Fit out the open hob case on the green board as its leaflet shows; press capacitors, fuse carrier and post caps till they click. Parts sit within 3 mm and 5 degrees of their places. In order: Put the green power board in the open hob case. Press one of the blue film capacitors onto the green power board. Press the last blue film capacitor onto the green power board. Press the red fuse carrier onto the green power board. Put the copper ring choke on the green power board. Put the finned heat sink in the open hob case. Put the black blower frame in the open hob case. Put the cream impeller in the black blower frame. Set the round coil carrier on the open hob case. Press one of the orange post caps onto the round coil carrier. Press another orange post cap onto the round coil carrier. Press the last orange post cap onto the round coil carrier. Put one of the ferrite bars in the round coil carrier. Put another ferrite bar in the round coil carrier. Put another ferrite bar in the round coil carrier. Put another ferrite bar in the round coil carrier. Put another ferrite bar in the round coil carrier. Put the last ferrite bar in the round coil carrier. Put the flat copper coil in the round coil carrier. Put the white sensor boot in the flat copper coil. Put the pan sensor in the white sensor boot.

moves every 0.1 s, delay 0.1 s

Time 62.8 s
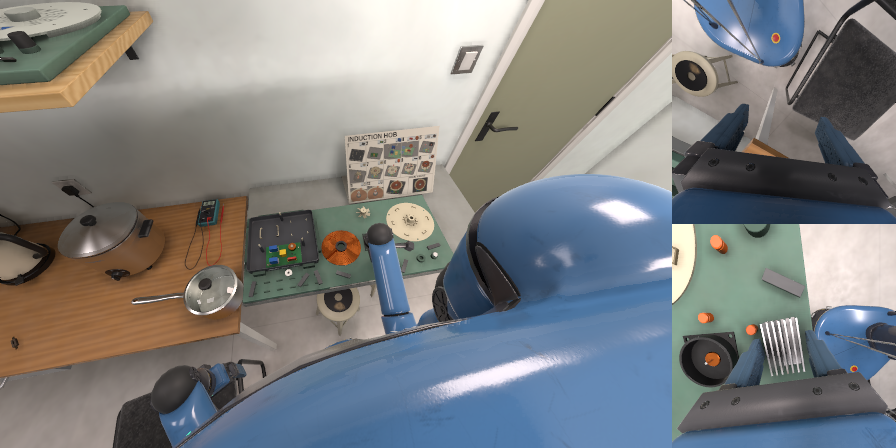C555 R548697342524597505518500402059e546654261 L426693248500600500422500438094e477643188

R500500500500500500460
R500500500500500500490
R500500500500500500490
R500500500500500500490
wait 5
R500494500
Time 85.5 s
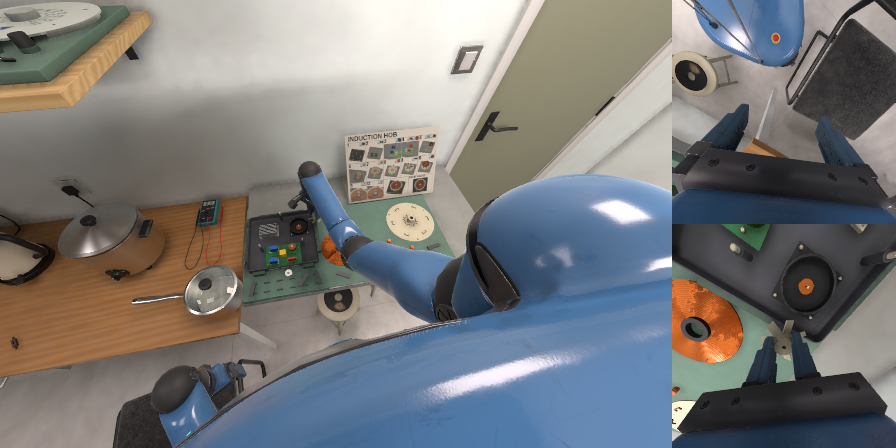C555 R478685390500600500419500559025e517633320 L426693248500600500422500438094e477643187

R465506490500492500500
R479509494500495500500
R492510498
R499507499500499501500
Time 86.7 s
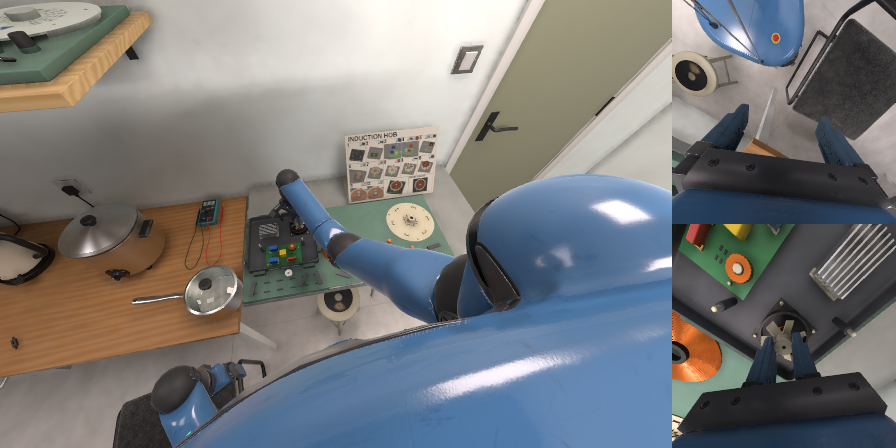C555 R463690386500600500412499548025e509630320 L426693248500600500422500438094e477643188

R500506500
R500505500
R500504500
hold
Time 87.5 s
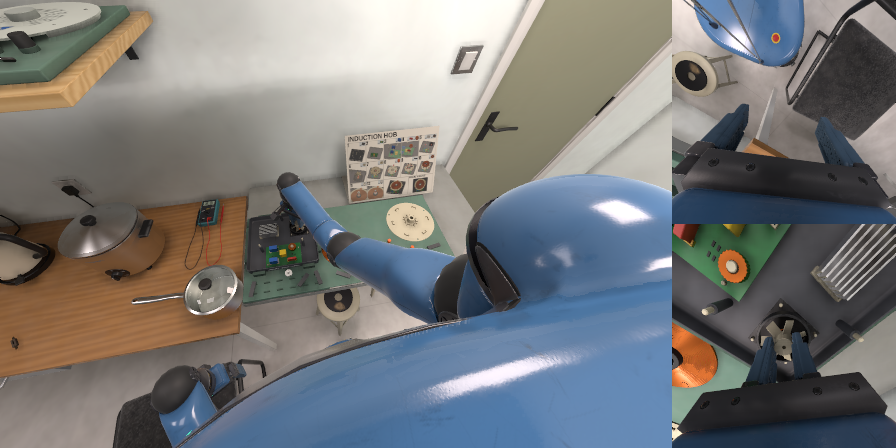C555 R462693386499600500412499548025e509629321 L426693248500600500422500438094e477643188

R500505500
R500504500500500500510
R500502500
hold
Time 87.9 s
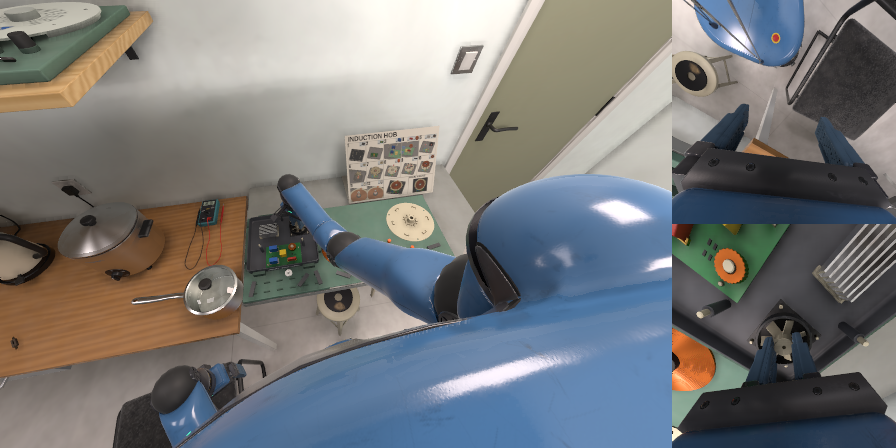C555 R462695386500600500412499548025e509629321 L426693248500600500422500438094e477643187

hold
hold
hold
R500494500
R502488500
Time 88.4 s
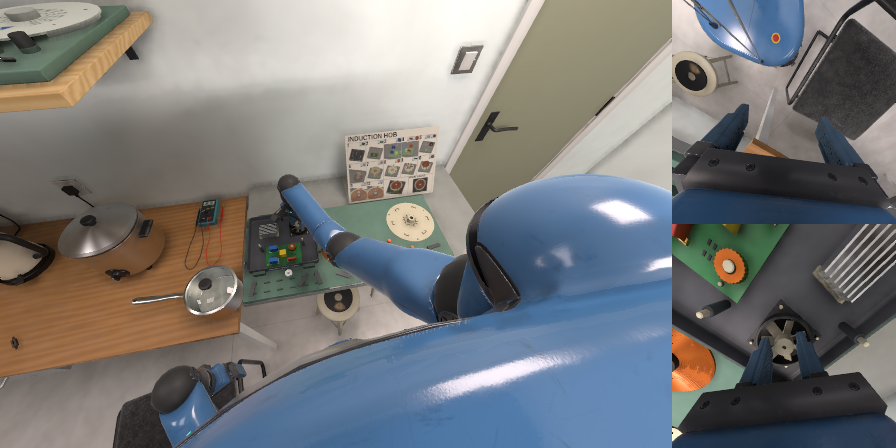C555 R463695386500600500412500548035e509629321 L426693248500600500422500438094e477643188

R511482501
R523480502500499500507
R537485503
R548494503500499500500
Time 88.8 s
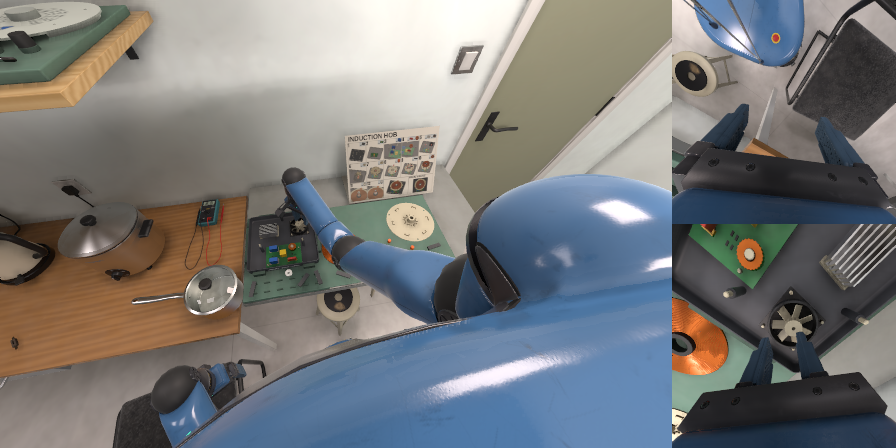C555 R470687387499600501412499547035e512632319 L426693248500600500422500438094e477643188

R553499504499498500500
R553501504
R552502504500499499500
R552501504500498499500
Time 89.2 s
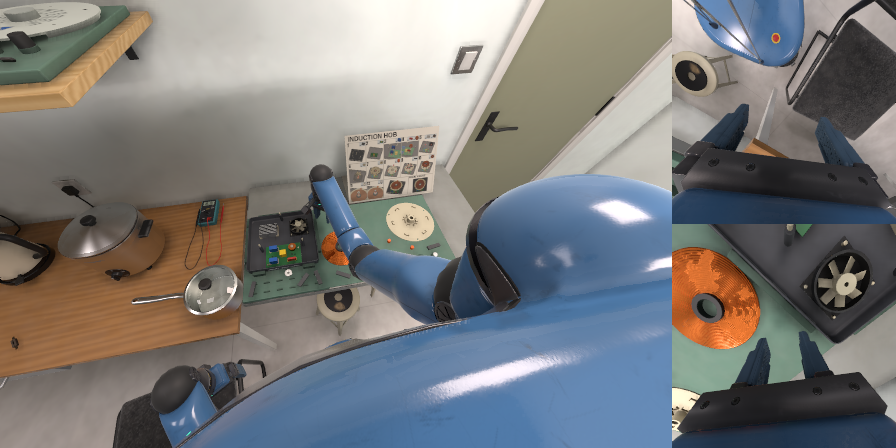C555 R492687388499600500411499545042e523638316 L426693248500600500422500438094e477643187

R552501504
R552501504500499499500
R552501504500498499500
R552501504
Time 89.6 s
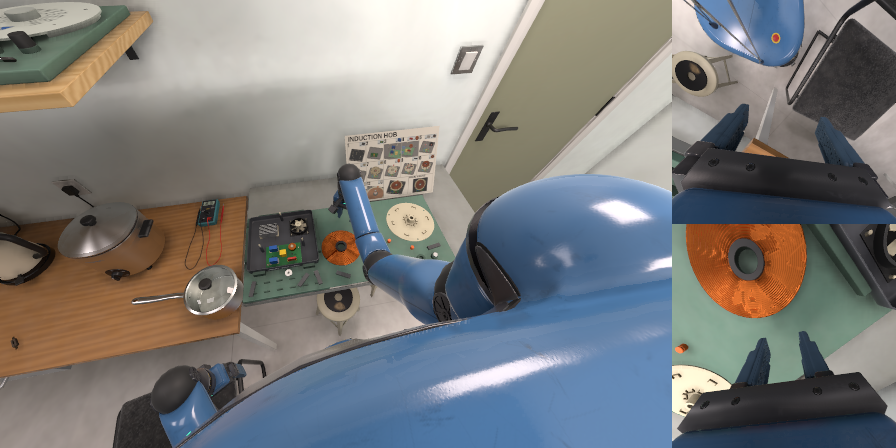C555 R518687390500600500409500542042e535642313 L426693248500600500422500438094e477643188

R552501504500498500500
R552501504
R552501504500499499500
R552501504500498499500
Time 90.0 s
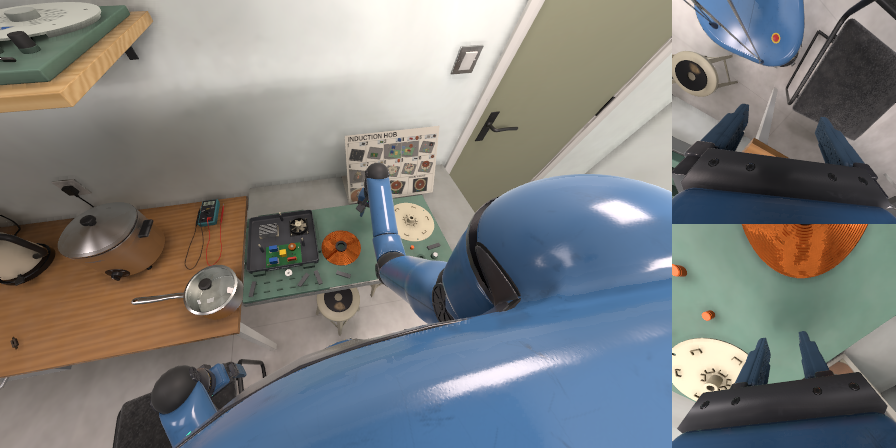C555 R538688392499600500409499540042e542643313 L426693248500600500422500438094e477643188

R552501504
R552501504500499500500
R552501504500498499500
R551500504500498499500
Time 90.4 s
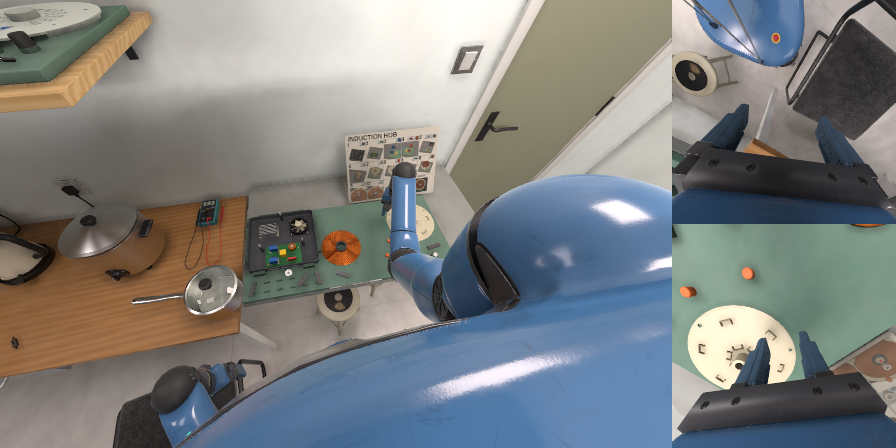C555 R562688394499600500408499538042e550642315 L426693248500600500422500438094e477643188

R546500503
R539500503500499500500
R527500502
R517500501
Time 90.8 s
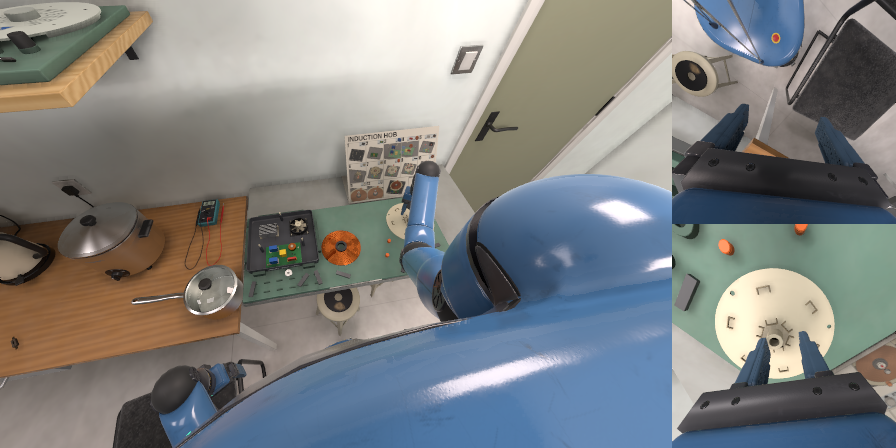C555 R580689395499600500407499536042e558639319 L426693248500600500422500438094e477643188

R508500500
hold
hold
hold
hold
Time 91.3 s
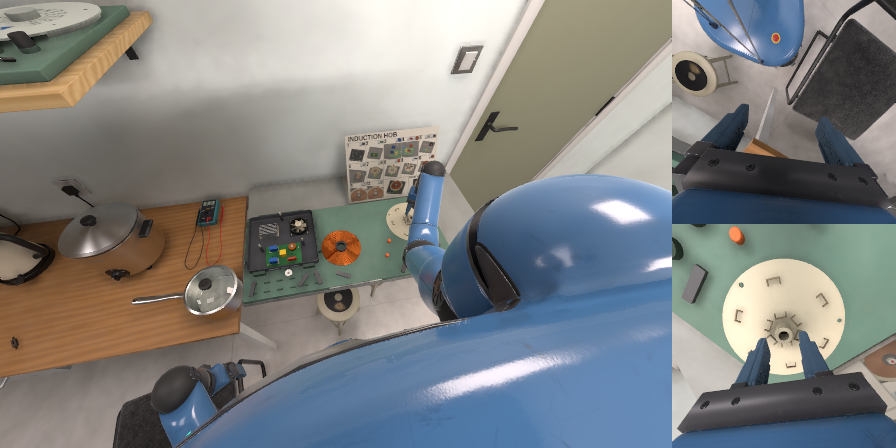C555 R584689395500600500407500536042e561638319 L426693248500600500422500438094e477643188

R500504500
R500510500
R500516500
R500520500
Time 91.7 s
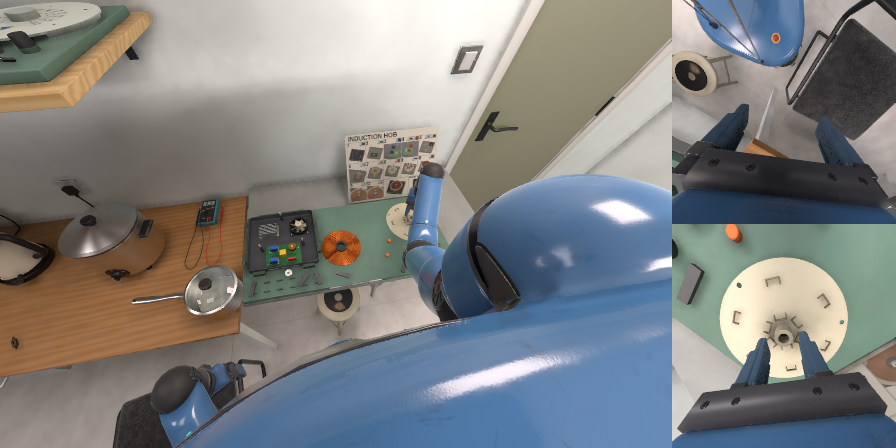C555 R584692396500600500407500536042e560638319 L426693248500600500422500438094e477643188

R500517500
R500511500
R500505500
hold
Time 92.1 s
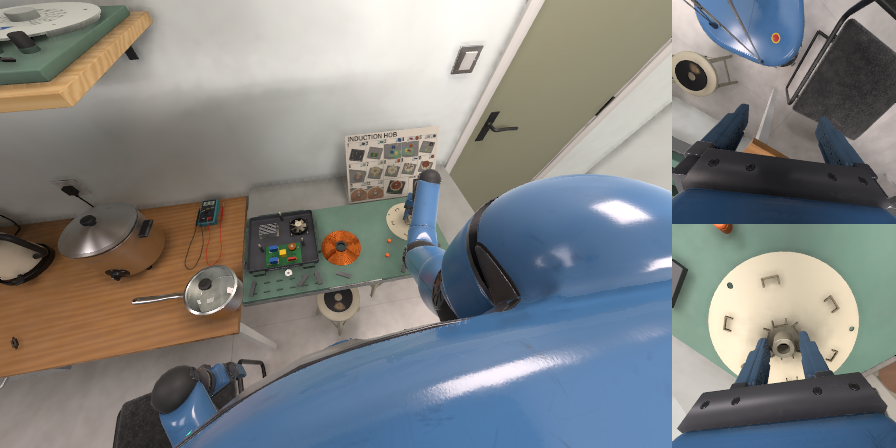C555 R584698396500600500407500536042e560638319 L426693248500600500422500438094e477643187

hold
R499500499500500500460
R500500500500500500460
R500499500500500500460
R500499500
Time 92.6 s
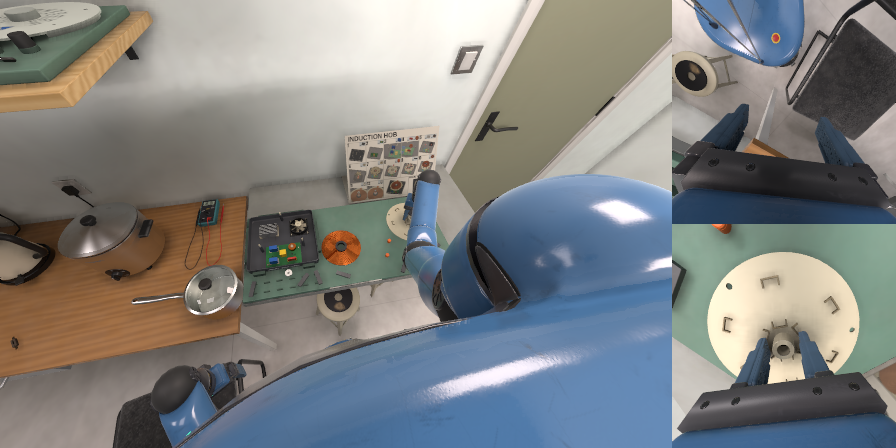C555 R583699396500600500407500536042e560638319 L426693248500600500422500438094e477643188

R500500500500500500461
hold
hold
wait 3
R500494500
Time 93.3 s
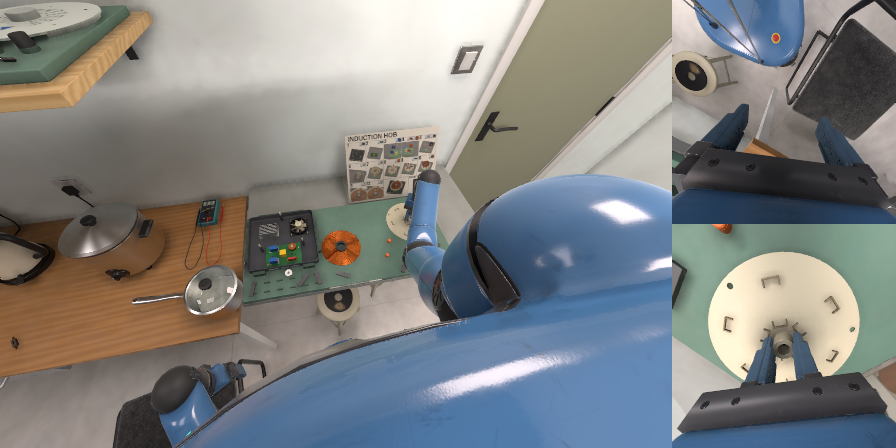C555 R583698396500600500407500536026e560638319 L426693248500600500422500438094e477643188

R497487500500499500500
R485481497500496500500
R471479495500494500500
R458483493500491500500
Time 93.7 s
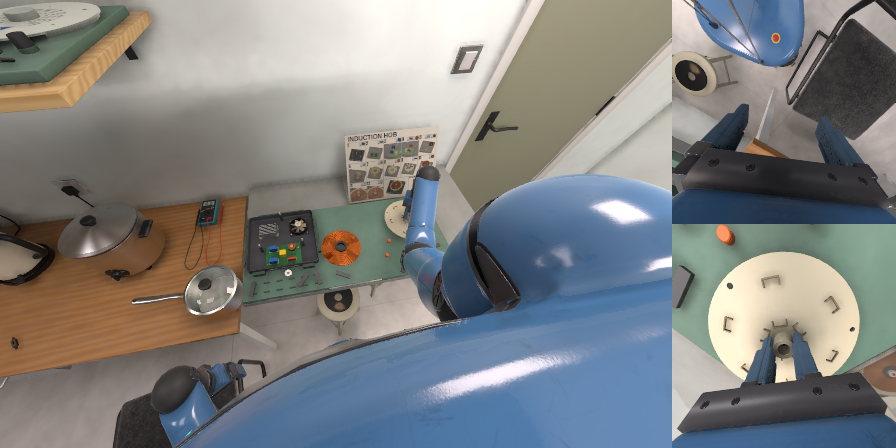C555 R579693395500600500405500532026e559639318 L426693248500600500422500438094e477643187

R449488491500489500500
R446492491500488500500
R446493491500488500500
R446494491499488500500
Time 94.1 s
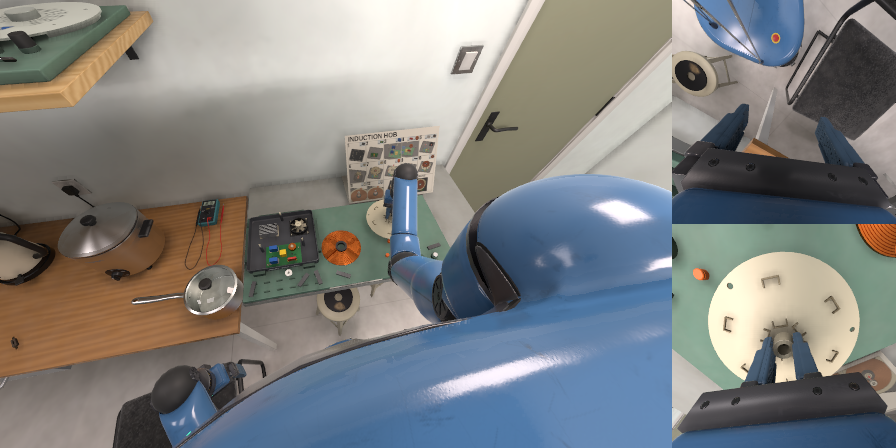C555 R557688391500600500401500516026e551643313 L426693248500600500422500438094e477643187

R446494491499487500500
R446493491500487501500
R445493491500488501500
R445493491500488500500
